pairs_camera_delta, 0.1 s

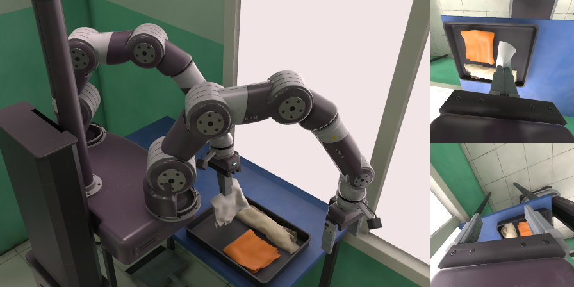R 325 247 1171, -2 82 57, -80 33 -50, 93. L 31 135 1310, 8 88 48, -62 -33 71, 4. Base. Camera 1041, 1 -82 -58

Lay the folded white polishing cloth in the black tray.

R: position x=+0 y=+0 z=+0 | L: position x=+16 y=+14 z=-12 rotation rx=-0.3 ry=+0.3 rz=-0.3 grip=-4 | base forward=+0 left=+0 turn_left=+0.0
